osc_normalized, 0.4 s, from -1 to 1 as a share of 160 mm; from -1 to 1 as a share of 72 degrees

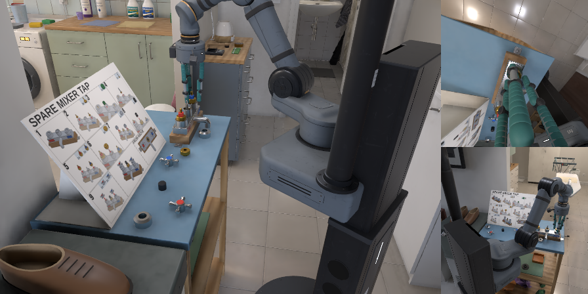R 589 -5 95, 0 0 -100, 9 -100 0, 37. Base. Camera -286 796 563, 58 -64 -50, -73 -68 2

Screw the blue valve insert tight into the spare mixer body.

[0.002, -0.001, 0.001, -0.003, -0.006, 0.660, 0.42, 0.000, 0.000, 0.000]
